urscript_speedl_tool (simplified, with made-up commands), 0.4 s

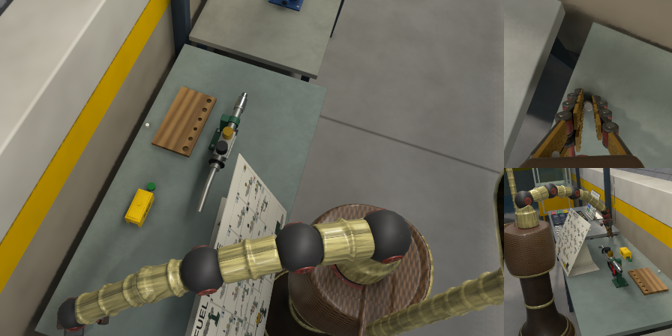R -418 1530 180, -22 97 -3, -12 0 99, 13. Base. Camera 1556, 8 89 45, 100 -9 0

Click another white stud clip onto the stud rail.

speedl(in_tool([-0.018, 0.048, -0.088, 0.11, -0.03, 0.24]), a=5)
rq_move(241)
set_base([0.000, 0.000, 0.000])
